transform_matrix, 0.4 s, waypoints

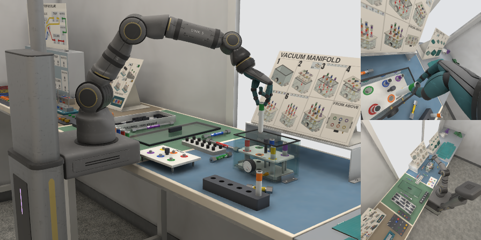R 449 -397 242, -1 -1 -100, 44 -90 1, 4, tips 13 27 104, 13 51 105, 6 38 53. Base. Camera -721 -1450 553, 60 76 -23, 78 -62 0
matrix: 0.899 0.438 -0.006 0.449 0.437 -0.899 -0.011 -0.397 -0.011 0.007 -1.000 0.242; gripper: 0.004; thumb: 0.013 0.027 0.104; index: 0.013 0.051 0.105; middle: 0.006 0.038 0.053
base: 0.000 0.000 0.000

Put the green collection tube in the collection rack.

matrix: 0.921 0.389 -0.008 0.498 0.389 -0.921 -0.011 -0.348 -0.011 0.007 -1.000 0.191; gripper: 0.000; thumb: 0.014 0.039 0.100; index: 0.015 0.040 0.101
